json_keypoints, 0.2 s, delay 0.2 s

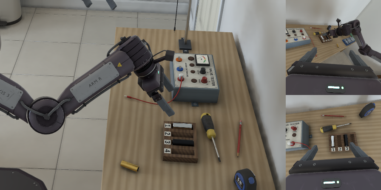R 670 -62 137, 58 -2 -81, -4 -100 0, 109. L 441 177 325, 52 -73 -44, -61 -68 41, 110. Camera 544 -1195 1053, 3 78 -62, 100 0 5
{"right": {"points": [599.6, -59.4, 234.2, 672.1, 2.3, 137.0, 666.9, -126.1, 136.6]}, "left": {"points": [378.9, 264.9, 378.1, 401.7, 133.0, 351.5, 481.0, 221.5, 298.6]}}

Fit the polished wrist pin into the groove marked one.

{"right": {"points": [585.3, -60.8, 249.6, 657.4, 1.0, 151.7, 651.0, -128.6, 151.1]}, "left": {"points": [379.5, 265.4, 377.8, 402.4, 133.5, 351.1, 481.7, 222.1, 298.4]}}
